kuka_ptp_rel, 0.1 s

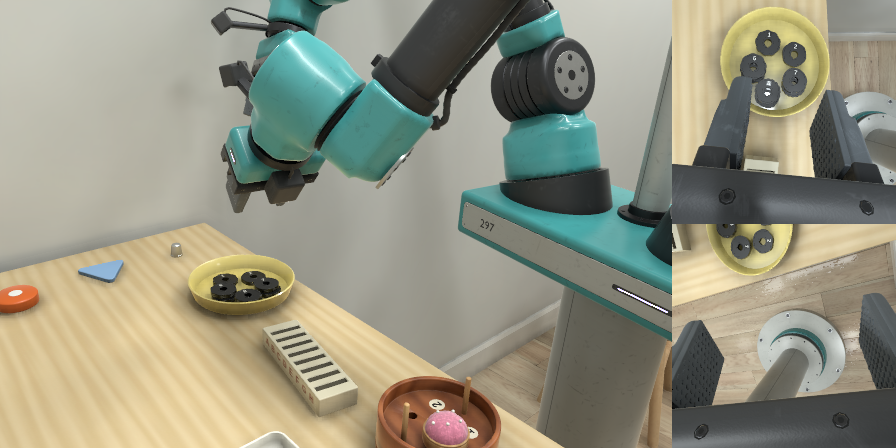R joints 2 12 133 -14 13 -172, 489 -298 225, 39 26 -89, 5 -96 -26, 94. L joints -15 47 108 -129 -29 -122, 593 -113 169, -3 -68 -73, -100 3 1, 42. Camera 855 498 399, -48 -79 -38, -86 51 3

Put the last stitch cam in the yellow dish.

END
